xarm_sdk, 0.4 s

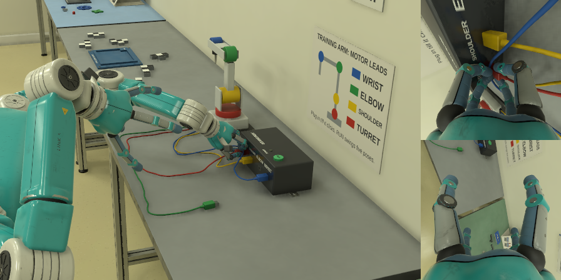R 376 -264 398, 69 44 -58, 66 -71 25, 126, tips 0 -73 123, 72 0 123, 0 72 123, -72 0 123. L 690 331 52, 72 23 -65, -35 -70 -62, 5, tips 0 15 120, 6 0 115, 0 -3 115, -19 0 122. Base. Camera 314 -1293 848, 16 89 -42, 99 -17 1
right.set_servo_cartesian([376.2, -263.6, 397.6, 156.6, -51.0, 61.5])
right.set_gripper_position(850)
right.move_thumb(0.0, -72.5, 123.2)
right.move_index(72.4, 0.0, 123.3)
right.move_middle(0.0, 72.4, 123.3)
right.move_ring(-72.4, 0.0, 123.3)
left.set_servo_cartesian([689.8, 330.6, 51.9, -136.4, -25.2, -48.4])
left.set_gripper_position(37)
left.move_thumb(0.0, 15.4, 120.3)
left.move_index(5.9, 0.0, 115.2)
left.move_middle(0.0, -3.5, 114.8)
left.move_ring(-18.9, 0.0, 121.9)
base.move(0.0, 0.0, 0.0)

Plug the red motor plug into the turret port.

right.set_servo_cartesian([376.4, -263.5, 397.6, 156.6, -51.0, 61.5])
left.set_servo_cartesian([692.5, 331.2, 52.4, -136.3, -25.2, -48.3])
left.set_gripper_position(329)
left.move_thumb(0.0, 32.8, 123.5)
left.move_index(35.5, 0.0, 123.7)
left.move_middle(0.0, -29.6, 122.9)
left.move_ring(-32.6, 0.0, 122.8)
base.move(-0.1, 0.0, 0.0)
